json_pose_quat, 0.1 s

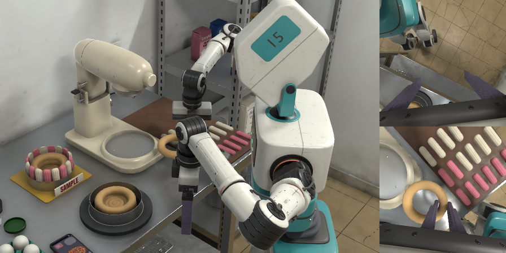R 341 -209 87, 0 -2 -100, -100 -6 0, 26. L 325 275 202, 0 0 -100, 0 100 0, 128. Camera 288 1427 1204, 3 -84 -54, -100 -6 3
{"right": {"position": [0.341, -0.209, 0.087], "rotation": [0.005, 0.729, -0.684, 0.006], "gripper": 0.026}, "left": {"position": [0.325, 0.275, 0.202], "rotation": [0.001, 0.000, 1.000, 0.001], "gripper": 0.128}}

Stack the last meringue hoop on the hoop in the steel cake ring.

{"right": {"position": [0.359, -0.157, 0.087], "rotation": [0.000, 0.756, -0.654, 0.000], "gripper": 0.025}, "left": {"rotation": [0.001, -0.001, 1.000, 0.000]}}
